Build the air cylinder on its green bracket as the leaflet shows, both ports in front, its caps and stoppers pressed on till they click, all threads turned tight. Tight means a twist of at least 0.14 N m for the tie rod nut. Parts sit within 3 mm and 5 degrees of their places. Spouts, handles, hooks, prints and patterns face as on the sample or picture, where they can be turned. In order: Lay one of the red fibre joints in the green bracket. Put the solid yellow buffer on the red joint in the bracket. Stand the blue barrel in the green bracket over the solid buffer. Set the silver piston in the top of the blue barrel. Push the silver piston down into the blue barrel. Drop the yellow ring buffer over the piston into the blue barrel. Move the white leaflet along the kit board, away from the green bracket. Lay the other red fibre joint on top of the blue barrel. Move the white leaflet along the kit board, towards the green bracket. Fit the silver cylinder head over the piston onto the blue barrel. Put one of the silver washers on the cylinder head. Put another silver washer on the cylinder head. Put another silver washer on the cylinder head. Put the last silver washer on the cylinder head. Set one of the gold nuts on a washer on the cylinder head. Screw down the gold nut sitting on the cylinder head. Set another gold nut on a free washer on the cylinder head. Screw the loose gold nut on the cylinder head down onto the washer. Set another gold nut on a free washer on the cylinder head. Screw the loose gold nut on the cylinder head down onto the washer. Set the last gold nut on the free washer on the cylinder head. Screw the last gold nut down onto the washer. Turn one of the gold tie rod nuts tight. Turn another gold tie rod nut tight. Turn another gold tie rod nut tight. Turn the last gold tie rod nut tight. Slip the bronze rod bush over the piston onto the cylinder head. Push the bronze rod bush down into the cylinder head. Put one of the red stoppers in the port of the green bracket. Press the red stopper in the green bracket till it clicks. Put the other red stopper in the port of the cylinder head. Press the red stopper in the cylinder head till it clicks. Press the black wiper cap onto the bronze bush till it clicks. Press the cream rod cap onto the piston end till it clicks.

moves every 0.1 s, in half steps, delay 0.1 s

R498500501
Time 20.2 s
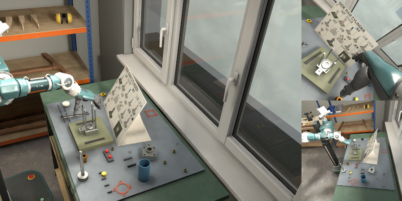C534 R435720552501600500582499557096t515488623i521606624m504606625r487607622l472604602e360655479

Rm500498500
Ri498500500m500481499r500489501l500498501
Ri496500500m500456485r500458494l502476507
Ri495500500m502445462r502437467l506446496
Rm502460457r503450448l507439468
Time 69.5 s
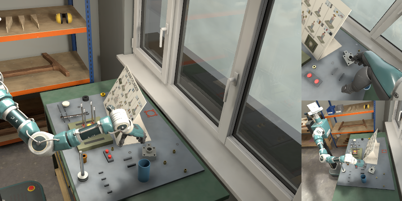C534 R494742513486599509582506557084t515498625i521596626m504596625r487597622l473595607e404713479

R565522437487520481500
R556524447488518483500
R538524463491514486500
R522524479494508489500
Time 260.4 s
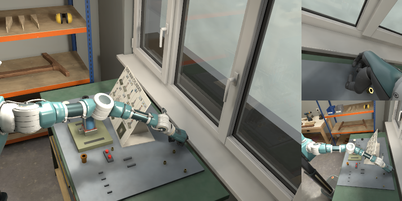C534 R554780565499596527600499508014t517526606i517567608m507544574r490540566l479539559e454703531

R498514488e504530480
hold
R494500496
hold
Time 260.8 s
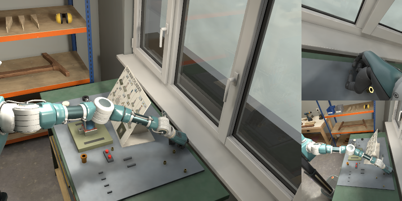C534 R554782563499596527600499507014t517526606i517567608m507544574r490540566l479539559e454706529

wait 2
R494498496
hold
R495500498
R497500497
R496500495
R496500495
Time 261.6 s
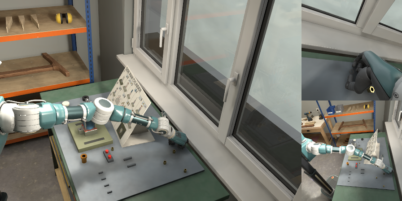C534 R554783564499596527600499507014t517526606i517567608m507544574r490540566l479539559e455706529

R494502496t500500501
hold
hold
R495504498
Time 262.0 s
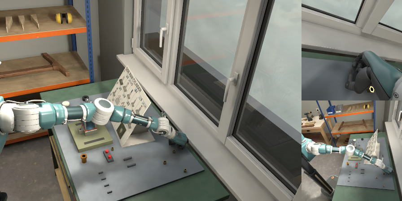C534 R554783563499596528600499507014t518527606i518567608m507544574r490540566l479539559e455707528

R497498497
Rt499499501
hold
R494498496
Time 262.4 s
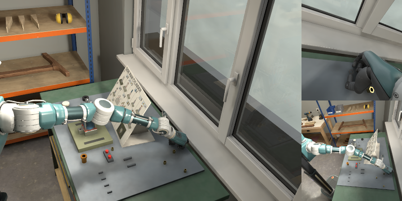C534 R554783563499596527600500507015t517526606i518567608m507544574r490540566l479539559e455707528

hold
hold
Rt500501500i500499500
Rt500505500i500495500
R495498498501500502500
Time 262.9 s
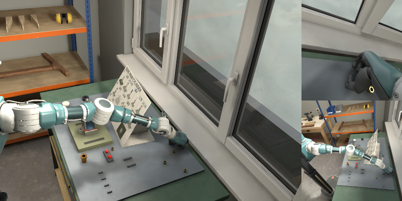C534 R554783563499596527600499507014t518527606i518567608m507544574r490540566l479539559e455706529

Ri501495500
R497498497501498502500i501495500
R496498495t500502500i501495500
R496498495500500500500t500502500i500495500
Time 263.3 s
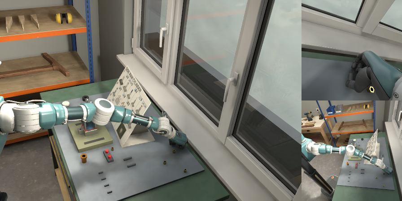C534 R554783564497596528600501508006t518531606i518560608m507544574r490540566l479539559e456707527

Rt500503500i500495500
Rt499500500i499500500
Rt500502499i500498499
Rt500504497i501496497m500500497r500500497l500500498
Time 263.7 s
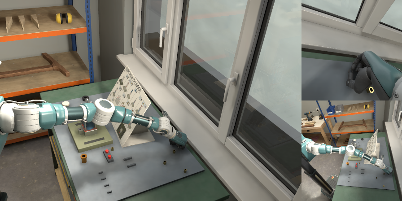C534 R554783563497596527600501507004t518532607i518558608m507544574r490540566l479539559e456707528

Rt500506497i501494497l501500497
R495492498t500505497m500500497r500500497
R495484498m500500497r500500497l501501498
R494478496t500502498i501495497m500500497r500500497l500500498
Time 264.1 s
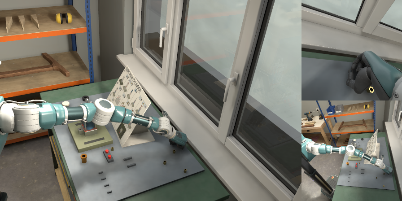C534 R554782563497596527600501507003t518533606i518558608m507544571r490540563l479539556e455706528

R494476496t500501499i501497498m500500497r500500497l500500498
R494476496m500500497r500501498l500500498
R497476497l500501499
R497484497
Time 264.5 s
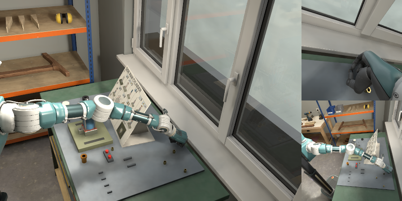C534 R554778563497596527600501507003t518533606i519558608m507544567r490541559l479540554e454703531

hold
hold
R496496495
hold
R494490496
